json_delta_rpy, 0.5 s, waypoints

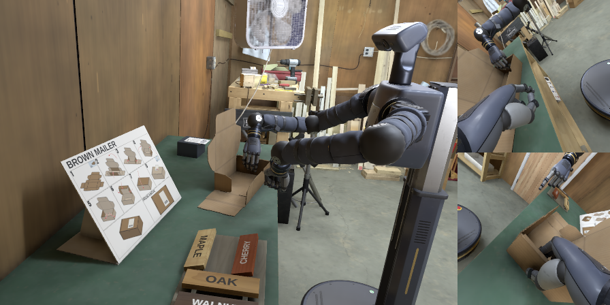R 543 -136 32, 0 1 -100, -9 100 1, 2, tips 17 40 123, 18 59 125, 4 56 124, -12 52 121, -27 54 109. L 421 223 73, 0 -1 -100, -13 99 -1, 0, tips 33 -78 95, 29 -110 121, 5 -40 64, -10 -37 59, -22 -37 55. Base. Camera 417 1315 579, 16 -94 -31, -98 -19 6

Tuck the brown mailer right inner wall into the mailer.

{"right": {"position": {"x": 0.3, "y": -0.1, "z": -0.9}, "grip": 0.01, "thumb": {"thumb_x": 0.3, "thumb_y": 7.0, "thumb_z": -2.5}, "index": {"index_x": 4.0, "index_y": -6.5, "index_z": -1.1}, "middle": {"middle_x": -0.4, "middle_y": -1.2, "middle_z": -0.2}, "ring": {"ring_x": -0.2, "ring_y": -0.1, "ring_z": -0.2}, "little": {"little_x": -0.1, "little_y": -0.1, "little_z": 0.0}}, "left": {"position": {"x": 0.0, "y": -0.2, "z": -0.5}, "rotation": {"roll": 0.3, "pitch": 0.0, "yaw": -0.2}, "thumb": {"thumb_x": 0.0, "thumb_y": 0.2, "thumb_z": 0.3}, "index": {"index_x": 0.0, "index_y": 0.5, "index_z": -0.1}, "middle": {"middle_x": 0.0, "middle_y": 0.4, "middle_z": 0.1}, "ring": {"ring_x": 0.0, "ring_y": -0.1, "ring_z": -0.1}, "little": {"little_x": 0.2, "little_y": -0.1, "little_z": 0.2}}}
